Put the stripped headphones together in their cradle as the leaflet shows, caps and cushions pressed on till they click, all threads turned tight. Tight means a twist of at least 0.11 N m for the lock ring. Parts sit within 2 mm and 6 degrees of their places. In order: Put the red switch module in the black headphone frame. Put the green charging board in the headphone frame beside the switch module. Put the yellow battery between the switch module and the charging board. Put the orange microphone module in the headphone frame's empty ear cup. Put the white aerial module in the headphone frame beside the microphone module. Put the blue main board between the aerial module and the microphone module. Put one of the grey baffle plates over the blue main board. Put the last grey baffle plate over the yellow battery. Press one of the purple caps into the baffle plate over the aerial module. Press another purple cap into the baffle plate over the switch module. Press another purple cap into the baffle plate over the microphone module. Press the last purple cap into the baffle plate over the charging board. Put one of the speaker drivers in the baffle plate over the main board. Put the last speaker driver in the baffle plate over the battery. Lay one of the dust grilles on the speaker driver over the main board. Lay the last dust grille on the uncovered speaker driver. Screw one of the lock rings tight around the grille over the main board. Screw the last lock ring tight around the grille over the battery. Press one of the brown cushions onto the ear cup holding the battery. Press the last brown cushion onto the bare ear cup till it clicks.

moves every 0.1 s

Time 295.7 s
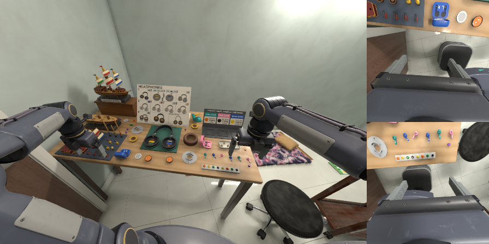C538 R562604329500600500599500489110e582535254 L394613335500600500599500489110e422535264

R500499499 L500499499
R500498499 L500497499
R500493499e500494500 L500493499e500494500
R500487499e500487500 L501487499e500487500
R501481499e500480500 L501481499e500480500
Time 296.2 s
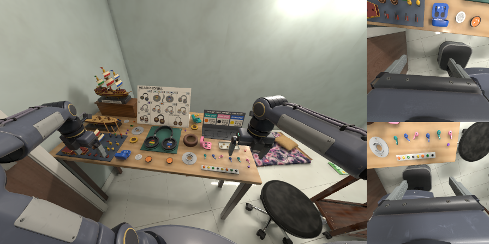C538 R562603329500600500599500489110e582536254 L394612334500600500599500489110e422536263

R501477499e500478500 L501476499e500478500
R500473499e500478499 L500472499e500478499
R500473499e500478499 L500473499e500478499
R500477498e500478500 L500477498e500478500
R500477499e500478500 L501477499e500478500
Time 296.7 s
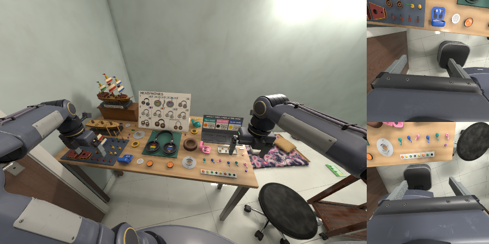C538 R562602329500600500599500489110e582535254 L394611334500600500599500489110e422535263

R500478499e500478500 L500478499e500478500
R501479498e500479500 L500479499e500479500
R501478498e500478499 L500478499e500478500
R500477499e500478500 L501477499e500478500
R500478499e500478500 L500478498e500478500
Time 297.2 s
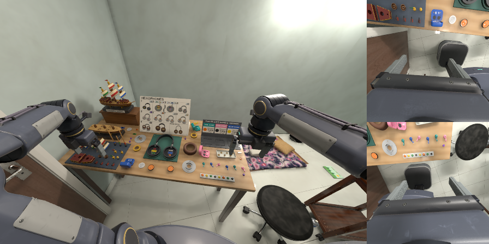C538 R562602329500600500599500489110e582535254 L394611335500600500599500489110e422535263

R500477499e500478500 L500477499e500478500
R501479498e500479500 L500479499e500479500
R500479499e500479500 L501479499e500479500
R500479499e500478500 L500478498e500478500
R500478499e500478500 L500478498e500478500
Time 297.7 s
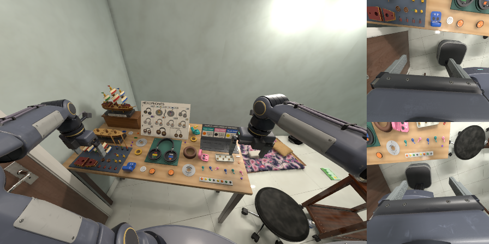C538 R562602329500600500599500489110e582536254 L394611334500600500599500489110e422536263

R501481498e500479500 L500480498e500478500
R501485498e501480500 L501485499e500480501
R500491499e500487500 L501491499e500487501
R500497499
L500499499
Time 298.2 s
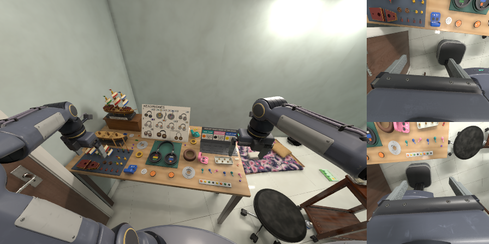C538 R562604329500600500599500489110e582535254 L394613335500600500599500489110e422535264

hold
hold
hold
B502502500
B507507500
B516514500
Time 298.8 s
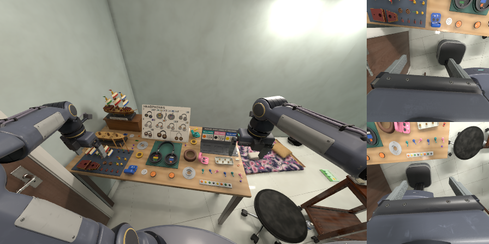C538 R562603329500600500599500489110e581535255 L394612335500600500599500489110e421535264

B524522500
B532529500
B539535500
B545539499
B548543499
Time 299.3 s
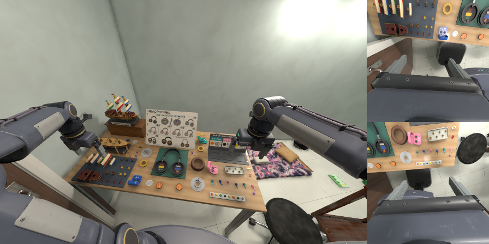C538 R562603329500600500599500489110e583535251 L394612335500600500599500489110e423535261

B551546499
B552547500
B553547500
B551545500
B546541500
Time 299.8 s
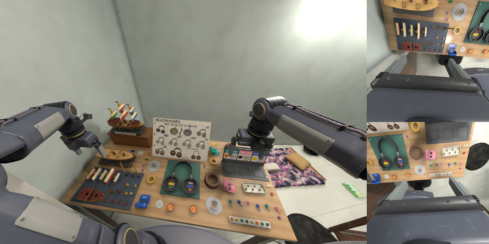C538 R562604329500600500599500489110e584535251 L394613334500600499599500489110e424535260

B542538500
B535532500
B529526499
B522520500
B514512500
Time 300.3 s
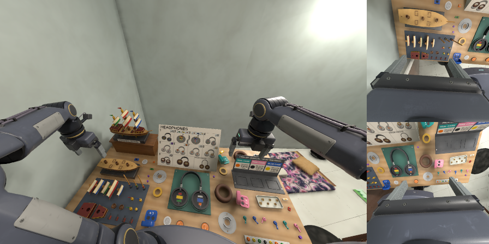C538 R562603329500600500599500489110e583535252 L394613334500600499599500489110e423535262

hold
hold
hold
hold
hold
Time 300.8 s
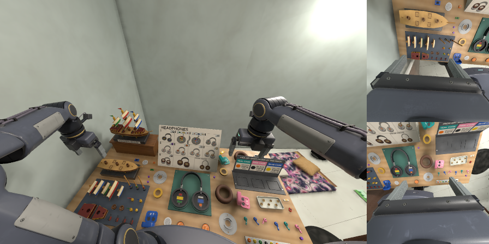C538 R562603329500600500599500489110e582535254 L394612335500600500599500489110e422535264

R509508497500498500460 L508507505500500500460
R520517493500496500460 L518516509500501500460
R532528490500493500460 L529527515500502500460
R540535489500489500500 L536536521
R544539487500486500460 L539541523500502500500
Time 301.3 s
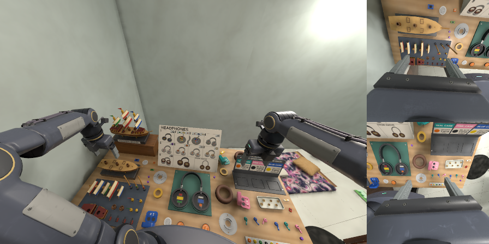C538 R574614326500600500600500499086e582535251 L404623341500600499599500487094e420536270

R545540487500485500460 L540542523501503500460
R545541486500483500461 L540542523501503500461
R546542486501481500500 L540543524501503500500
R546542487501480499500 L540543524500503500500
R546541487500480499500 L540543524500503499500
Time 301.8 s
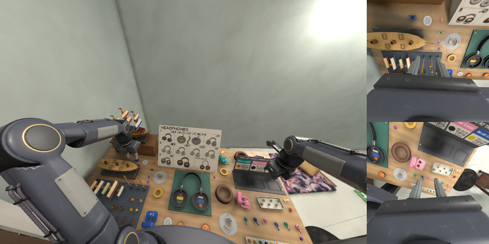C538 R597636320500600500595500530032e585537254 L425646354499600499598500482041e419543290

R545540487500480499500 L537544523501503499500
R546541487500480500500 L535548521501503500500
R546541487500480500500 L528553516501503500500
R545542487500480500500 L520555512
R546541487501481499500 L511553506500502500500
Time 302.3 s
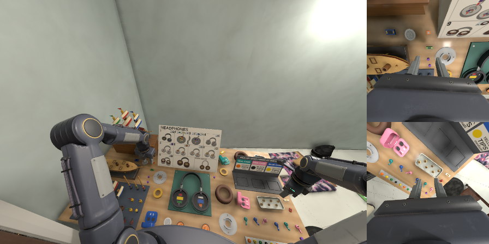C538 R623660313499600499577501564032e596544264 L441675364500600500597500477041e424556312

R545541487501482499500 L505545502
R543540487500485499500 L501531500
R541540488500487500500 L499519499
R534537490500489500500 L499509499
R525532492501492499500 L499504499
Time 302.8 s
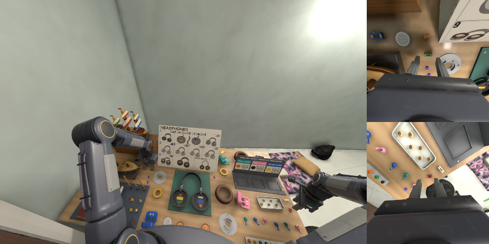C538 R642679308499600499561501579032e612560269 L442687365500600499597500476041e426565321

R514525496
R504516499
R499508499
R499503499500500500500
hold
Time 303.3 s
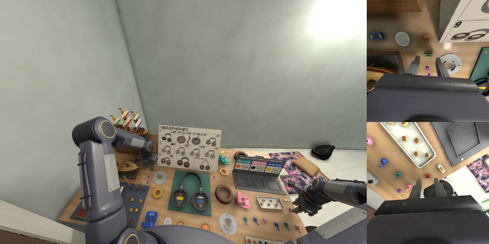C538 R646687307500600500558500582032e616566271 L442688365500600499597500476041e426565321

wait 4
R498498499 L499499499
hold
R499498499
hold
L499499499
R499501499
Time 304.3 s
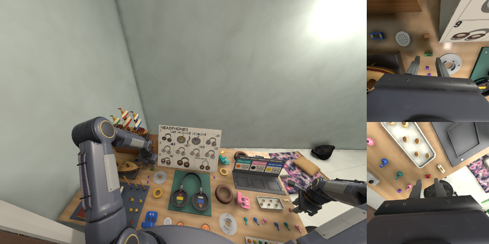C538 R646687307500600500558500582032e616565271 L441687365500600499597500476041e426565321

R499512499
R499523499500499499500
R499524500
R499517500
R499509499500500500500
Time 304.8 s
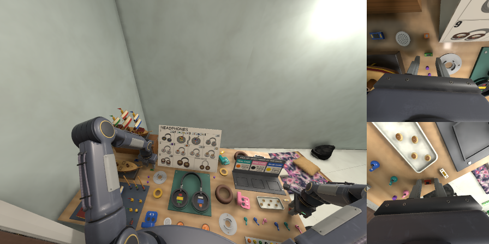C538 R645697308500600500557500582032e619571274 L441687365500600499597500476041e426565321

R499504499
hold
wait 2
R500499499500500500481
hold
hold
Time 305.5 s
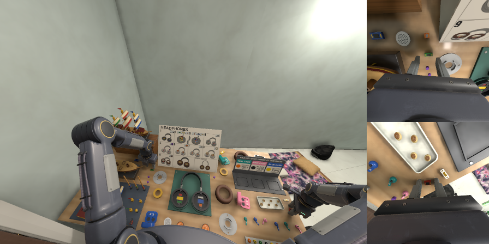C538 R646697308500600500557500582032e619572275 L441687365500600499597500476041e426565321

hold
hold
hold
R499492499
R499480499500501500500
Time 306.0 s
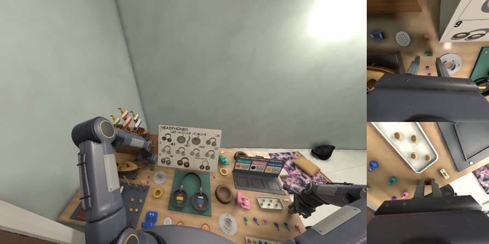C538 R646696307500600500557500582017e619572274 L441687365500600499597500476041e426565321

R494467500500502500500
R485457501500504500500
R472458503500506500500
R456468505500508500500
R444482506500510500500
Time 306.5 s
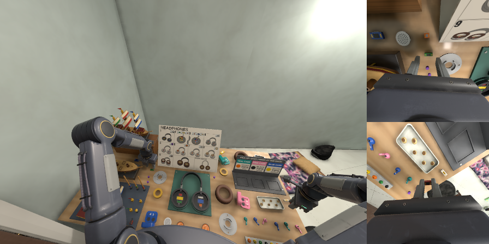C538 R638680308500600500563500578017e608556271 L441687365500600499597500476041e426565321

R438492507500511500500
R436498507500512501500
R435500507500512501500
R434500507500513500500
R436500508500514500500
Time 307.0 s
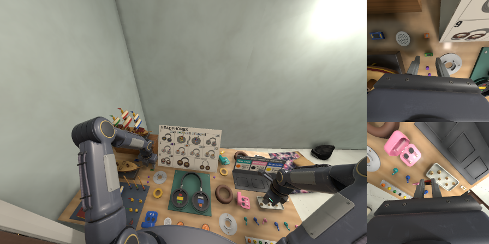C538 R602677312501600500579500562017e595548277 L442687365500600499597500476041e426565321

R435500508500515500500
R437500507500515501500
R435500507500515501500
R435500507500515501500
R435499507501514500500
